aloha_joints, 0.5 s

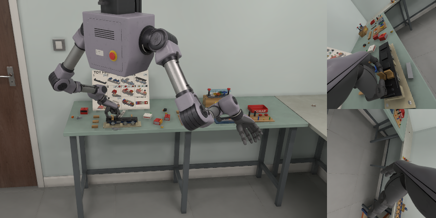R joints -26 41 110 0 -66 6, 321 -551 192, -23 -61 -76, 95 2 -30, 96, tips 15 -12 123, 26 105 124, 5 106 125, -16 106 122, -40 102 103. L joints -27 31 99 53 -38 -39, 299 385 46, 1 -1 -100, -88 48 -2, 4, tips 15 -32 109, 22 -57 110, 5 -45 63, -12 -42 56, -28 -40 51. Torso joints 646. Base. Camera -1027 -1048 934, 73 56 -39, 61 -79 2
[-0.470, 0.541, 1.720, 0.932, -0.655, -0.681, 0.04, 0.015, -0.032, 0.109, 0.022, -0.057, 0.110, 0.005, -0.045, 0.063, -0.012, -0.042, 0.056, -0.028, -0.040, 0.051, -0.447, 0.720, 1.917, 0.001, -1.152, 0.100, 1.00, 0.015, -0.012, 0.123, 0.026, 0.105, 0.124, 0.005, 0.106, 0.125, -0.016, 0.106, 0.122, -0.040, 0.102, 0.103, 0.646, 0.000, 0.000, 0.000]

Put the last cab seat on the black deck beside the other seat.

[-0.471, 0.541, 1.719, 0.933, -0.654, -0.683, 0.12, 0.015, -0.027, 0.108, 0.022, -0.062, 0.110, 0.005, -0.045, 0.063, -0.012, -0.043, 0.056, -0.027, -0.039, 0.052, -0.448, 0.722, 1.918, 0.001, -1.152, 0.101, 1.00, 0.015, -0.012, 0.123, 0.026, 0.105, 0.124, 0.005, 0.106, 0.125, -0.016, 0.106, 0.122, -0.040, 0.102, 0.103, 0.646, 0.000, 0.000, 0.000]
